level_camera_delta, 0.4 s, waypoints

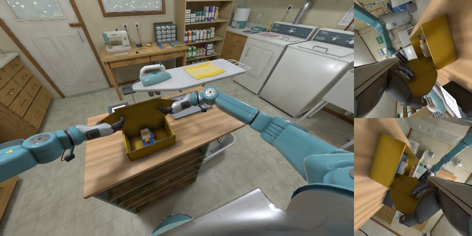R -51 394 473, -69 37 62, -67 0 -74, 67, tips 15 6 124, 21 87 125, 4 88 125. L -291 393 358, -6 37 93, -100 0 -6, 69, tips 15 -4 125, 21 -88 125, 4 -88 125. Base. Head -20 46. Camera 556, 0 72 69, 100 0 0

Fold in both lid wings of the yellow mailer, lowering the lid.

R506501482500504500479t500514500i500491500m500496500 L511501485500497500473t501487500i499507500m500503500 B500500500
